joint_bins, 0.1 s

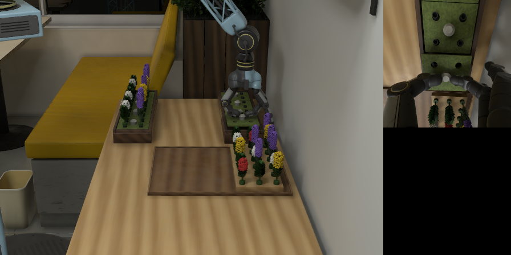R joints 10 74 -20 71 30 40 -10, 802 -295 82, 0 0 -100, 87 -50 0, 16, tips 0 -23 158, 30 95 176, 0 16 160, -30 95 176. Torso joints 749. Base. Camera -224 -1707 780, 46 80 -39, 87 -50 0

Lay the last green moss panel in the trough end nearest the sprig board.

128 129 128 127 128 128 128 1 128 128 128 128 128 128 128 128 128 128 128 128 128 128 128 128
